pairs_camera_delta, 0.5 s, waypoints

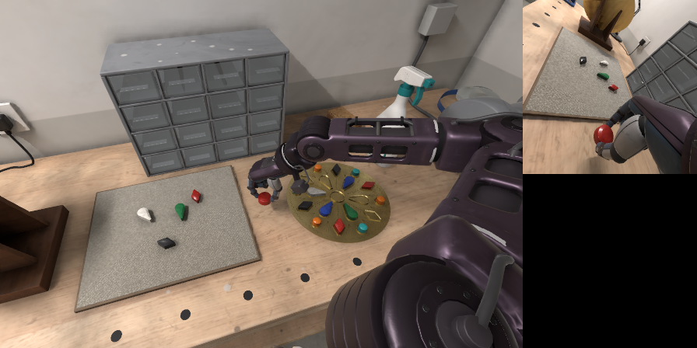R 6 50 590, 4 70 71, -94 -21 26, 15, tips 12 19 104, 13 57 105, 6 36 54, -8 33 49, -18 33 44. Base. Head -43 46. Camera 1407, 0 -69 -72

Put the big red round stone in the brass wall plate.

position x=+141 y=-18 z=+29 rotation rx=+0.7 ry=+6.4 rz=+8.0 grip=-15 thumb thumb_x=+1 thumb_y=+14 thumb_z=-4 index index_x=+2 index_y=-14 index_z=-4 middle middle_x=+0 middle_y=+1 middle_z=-1 ring ring_x=+0 ring_y=+1 ring_z=-1 little little_x=+0 little_y=+1 little_z=-1 | base forward=+0 left=+0 turn_left=+0.0 | head pan=+0.1 tilt=+0.0
